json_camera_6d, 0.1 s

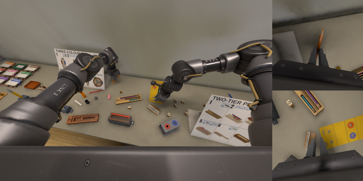R 143 58 651, -23 45 86, 28 -82 50, 14. L -188 -110 842, 5 53 85, 84 44 -32, 9. Base. Head 0 54. Camera 659, 0 -59 -81
{"right": {"position": [0.143, 0.058, 0.651], "rotation": [-0.933, -0.355, -0.060, 0.280, -0.820, 0.500], "gripper": 0.014}, "left": {"position": [-0.188, -0.110, 0.842], "rotation": [0.542, -0.727, 0.421, 0.839, 0.440, -0.321], "gripper": 0.009}, "base": [0.000, 0.000, 0.000], "head": [0.001, 0.941]}

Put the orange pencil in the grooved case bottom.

{"right": {"position": [0.143, 0.058, 0.651], "rotation": [-0.933, -0.355, -0.060, 0.280, -0.820, 0.499], "gripper": 0.014}, "left": {"position": [-0.177, -0.115, 0.806], "rotation": [0.591, -0.705, 0.393, 0.804, 0.472, -0.362], "gripper": 0.007}, "base": [0.000, 0.000, 0.000], "head": [0.001, 0.940]}
